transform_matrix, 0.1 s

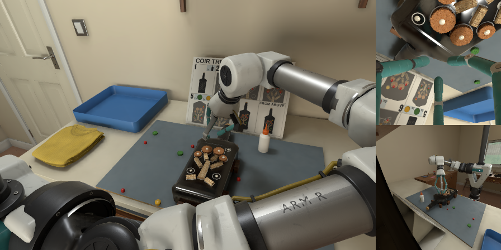R 576 -106 128, 31 38 -87, -38 89 25, 32, tips 0 -23 200, 20 12 199, -19 11 199. Camera 5 -362 576, 71 44 -55, 48 -87 -7
matrix: -0.871 -0.384 0.307 0.576 -0.260 0.890 0.376 -0.106 -0.418 0.247 -0.874 0.128; gripper: 0.032; thumb: 0.000 -0.023 0.200; index: 0.020 0.012 0.199; middle: -0.019 0.011 0.199

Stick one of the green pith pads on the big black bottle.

matrix: -0.698 -0.693 0.180 0.564 -0.657 0.720 0.222 -0.061 -0.284 0.037 -0.958 0.120; gripper: 0.033; index: 0.020 0.012 0.200; middle: -0.020 0.012 0.199
